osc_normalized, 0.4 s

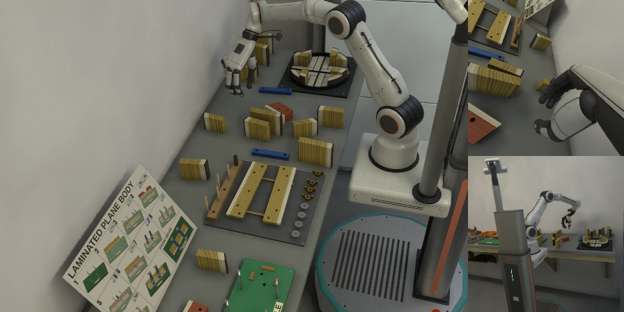R 659 -170 987, -1 -1 -100, 44 90 -1, 36, tips 21 38 177, 34 95 178, 9 95 178, -14 57 94, -30 56 85. Base. Camera 51 1382 2164, 30 -67 -68, -94 -32 -9

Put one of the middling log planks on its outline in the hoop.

[0.322, 0.498, 0.002, 0.003, -0.001, 0.335, 0.47, 0.000, 0.000, 0.000, 0.000, 0.000, 0.000, 0.000, 0.000, 0.000, 0.000, 0.000, 0.000, 0.000, 0.000, 0.000, 0.000, 0.000, 0.000]
